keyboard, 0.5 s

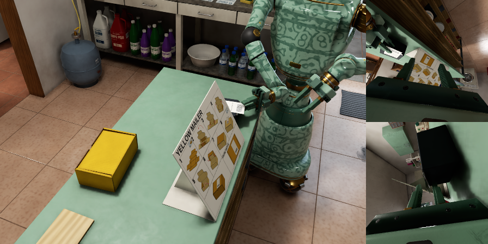R 279 875 1140, -86 0 -50, 0 100 0, 26. L 470 771 1010, -64 74 -18, 27 0 -96, 60. Base. Camera 950, 1 65 76, 100 -1 0

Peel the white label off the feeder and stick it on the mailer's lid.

R> r6 x26
